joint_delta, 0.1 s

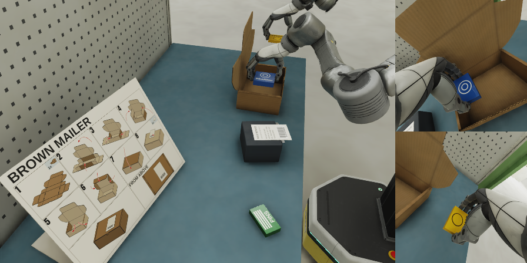R joints 46 65 -71 125 26 -69 83, 587 -249 1001, 0 -1 -100, 100 -1 0, 65, tips 12 8 134, 25 89 135, 6 89 135, -11 90 131. L joints 44 37 -67 116 19 -83 83, 599 69 976, 0 -8 -100, -100 0 0, 69, tips 12 -8 134, 25 -93 135, 7 -94 135, -11 -94 131. Torso joints 866. Base. Camera 556 1108 1540, 22 -74 -63, -96 -28 0

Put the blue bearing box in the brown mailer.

R499500500500499501500485t500522498i499488499m500493499r500498500 L477479468433455565506485t501478498i499513500m500505499r500502500 T501 B500500500
